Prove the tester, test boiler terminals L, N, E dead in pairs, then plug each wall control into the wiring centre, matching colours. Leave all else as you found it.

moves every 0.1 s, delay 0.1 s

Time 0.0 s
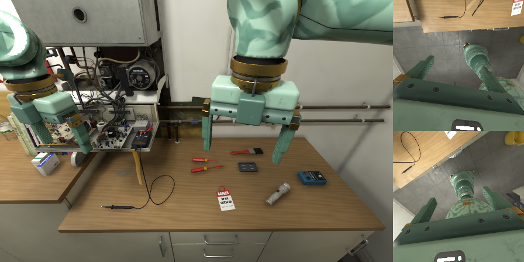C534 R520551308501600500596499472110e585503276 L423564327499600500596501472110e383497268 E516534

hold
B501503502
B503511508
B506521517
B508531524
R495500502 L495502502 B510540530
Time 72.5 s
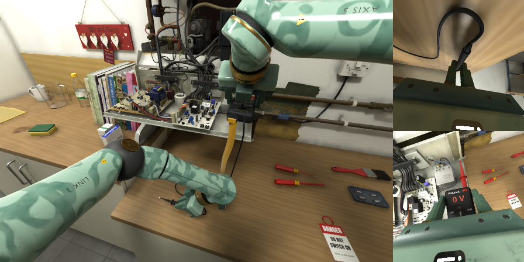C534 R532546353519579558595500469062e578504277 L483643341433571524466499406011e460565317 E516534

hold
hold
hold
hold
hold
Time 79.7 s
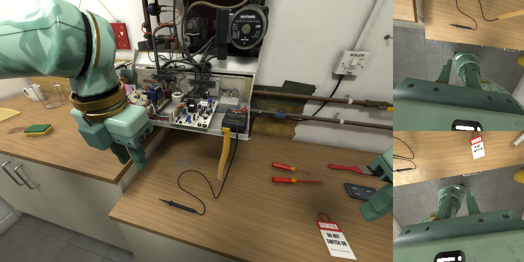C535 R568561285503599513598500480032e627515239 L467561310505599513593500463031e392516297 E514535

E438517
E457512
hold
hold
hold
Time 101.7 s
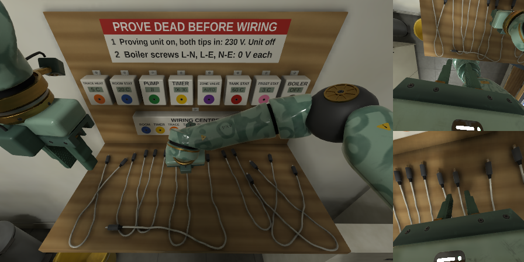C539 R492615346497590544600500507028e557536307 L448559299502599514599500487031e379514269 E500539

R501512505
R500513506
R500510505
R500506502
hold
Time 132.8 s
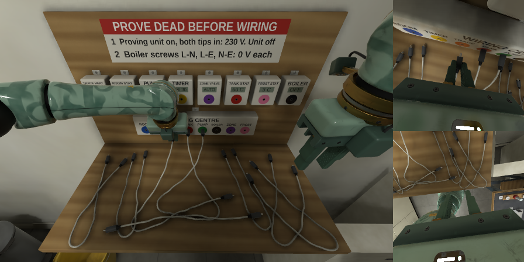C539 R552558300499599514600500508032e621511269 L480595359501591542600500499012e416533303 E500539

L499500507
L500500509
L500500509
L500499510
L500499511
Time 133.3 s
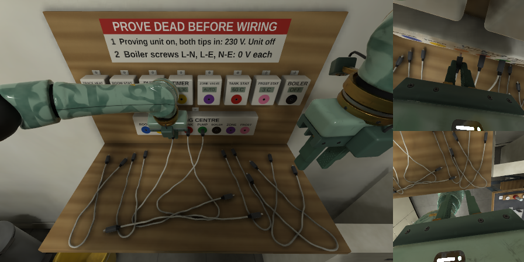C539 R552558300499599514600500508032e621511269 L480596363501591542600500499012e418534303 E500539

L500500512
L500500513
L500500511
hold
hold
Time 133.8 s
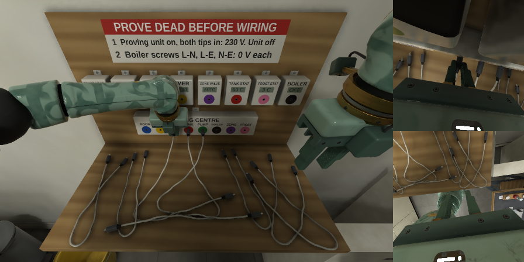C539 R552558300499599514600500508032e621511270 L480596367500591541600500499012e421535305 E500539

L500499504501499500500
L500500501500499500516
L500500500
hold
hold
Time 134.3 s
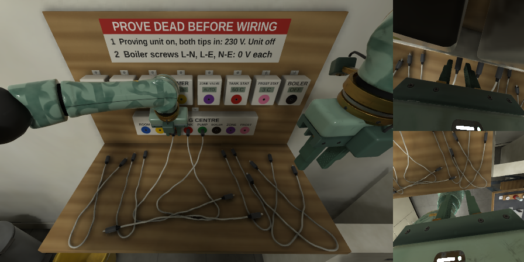C539 R552558299499599514600500508032e621511269 L480596366500592540600500500028e420535304 E500539

L500497497
L500488491
L499480483500500500504
L493480472
L484487464
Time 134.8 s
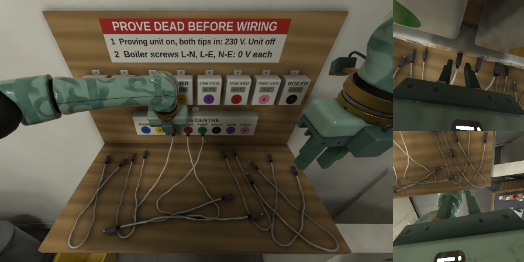C539 R552558300499599514600500508032e621511269 L480591362500591541600500500030e418531303 E500539

L474500461501499500500
L467512463501498500500
L460520478500498500500e465505482
L456525496499498501500e468514483
L459527514500498500500e478518488
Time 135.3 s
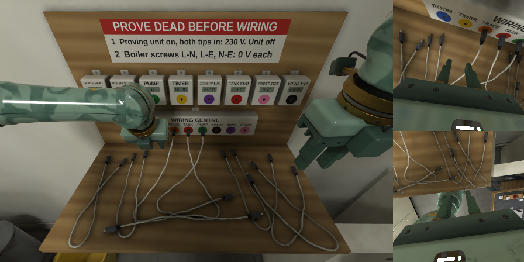C539 R552558300499599514600500508032e621511269 L466593345500591542600499502032e400529295 E500539

L466527526500498500500e488520494
L478527527
L489529522500499501500
L496529519
L499526516
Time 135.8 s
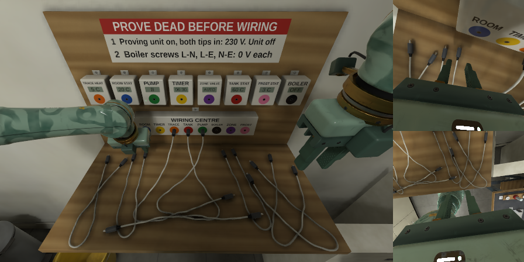C539 R552558300499599514600500508032e621511269 L451608356498591541600500505032e395539292 E500539

L501515509
L501505502
hold
hold
L501505501500500500495
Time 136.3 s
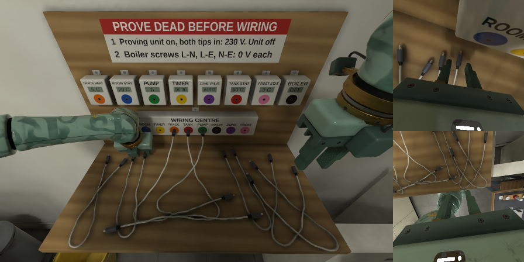C539 R552558300499599514600500508032e621511269 L450615360498591542600500505032e397544294 E500539

L501511502
L500513503
L500511504
L500507502
hold
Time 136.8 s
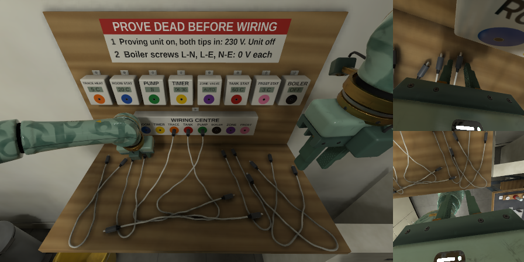C539 R552558300499599514600500508032e621511269 L451620362498591542600500505027e399547295 E500539

hold
L500501500500500500473
hold
hold
hold
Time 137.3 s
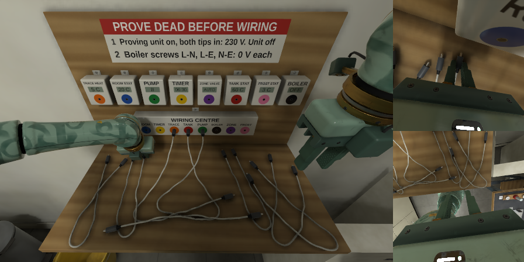C539 R552558300499599514600500508032e621511269 L451620362498591542600500505013e399547295 E500539

hold
hold
L501492493
L502482485
L506471480
L512467477500501500500
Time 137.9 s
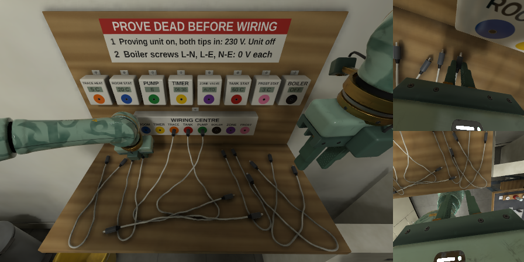C539 R552558300499599514600500508032e621511269 L451616358498591542600500505013e397545294 E500539

L520463478499502500500e502475501
L527463482499502500500e509475505
L531468494499502500500e517478509
L530476508499502499500
L519486520
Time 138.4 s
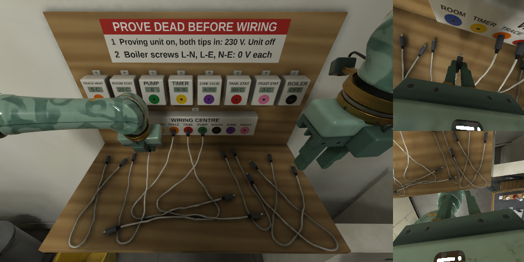C539 R552559300499599514600500508032e621511269 L463598351499591542600500502013e399534295 E500539

L507495525500501500500
L501499517
hold
hold
hold
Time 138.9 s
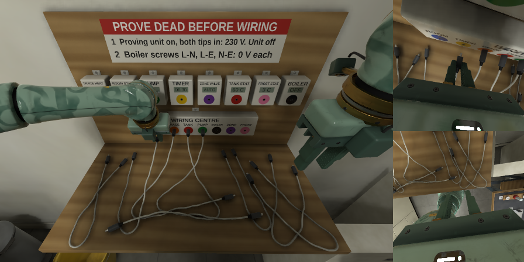C539 R552559300499599514600500508032e621511269 L467596359500591541600500501013e406533299 E500539

hold
hold
L499500500
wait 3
L500499503
L500499508
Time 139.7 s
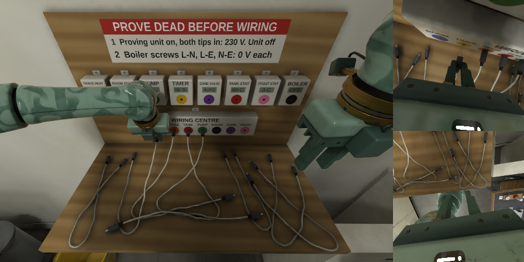C539 R552559300499599514600500508032e621511269 L467596359500591541600500501013e406533299 E500539

L501500510
L501500510
L500499510
L500499511
L500500512
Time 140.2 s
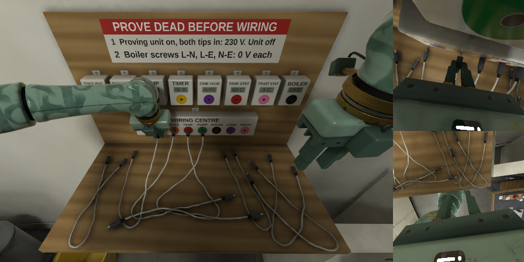C539 R552559300499599514600500508032e621511269 L467596364500591541600500500013e408534300 E500539

L499500514
L499500514
L499500511502500500500
hold
hold
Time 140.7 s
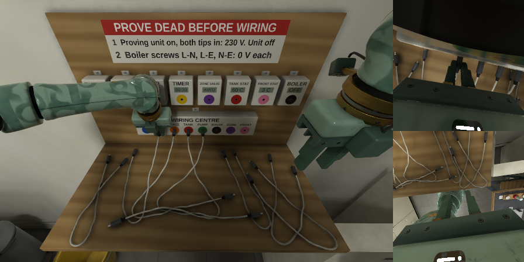C539 R552558300499599514600500508032e621511270 L467596367500592539600500500013e411535302 E500539

L499500505501500500500
L500499501500500500515
L500499500
hold
hold
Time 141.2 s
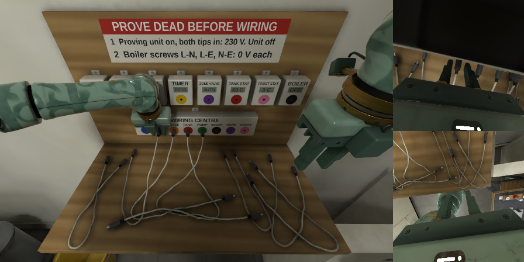C539 R552559300499599514600500508032e621511269 L467596366500592539600500500028e410535300 E500539

L500498497501500500503
L500489491
L498480482
L492480472
L485488465
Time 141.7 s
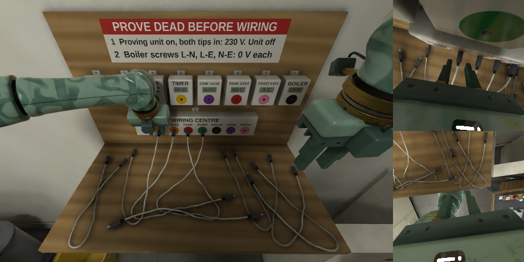C539 R552559300499599514600500508032e621511269 L466590360500592540600500500031e407532299 E500539

L475501461501501500500
L467513463
L460520481501501500500
L457524502
L461527520501500500500
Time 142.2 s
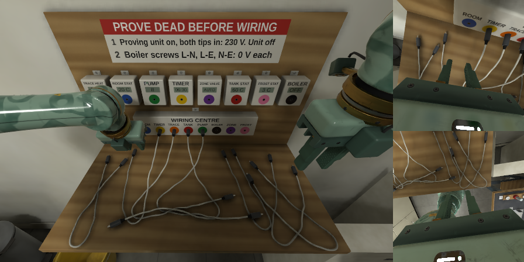C539 R552559300499599514600500508032e621511269 L450594346501591542600499498031e389532288 E500539

L470526530
L481526528501501501500e504513504
L491527523e508512508
L497528519501500500500e511514510
L499526515
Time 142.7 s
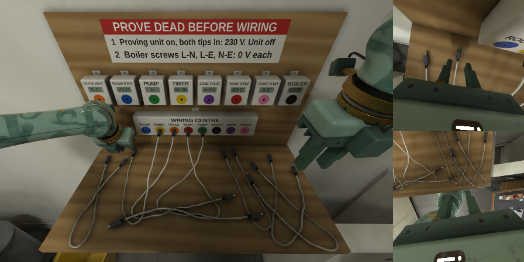C539 R552559300499599514600500508032e621510269 L439609359501591542600500498031e387541286 E500539

L501515509
L501505502
hold
hold
L501505502500500500497
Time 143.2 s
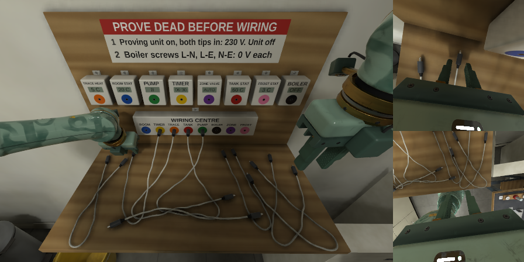C539 R552559300499599514600500508032e621511269 L439615363501590543600500498031e390545289 E500539

L501511504
L501513505
L500511505
L500507503
hold
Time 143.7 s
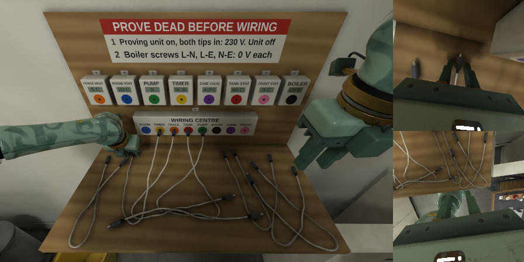C539 R552559300499599514600500508032e621511269 L439620365501590543600500498028e392548290 E500539

L500501500500500500472
hold
hold
hold
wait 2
L501492492
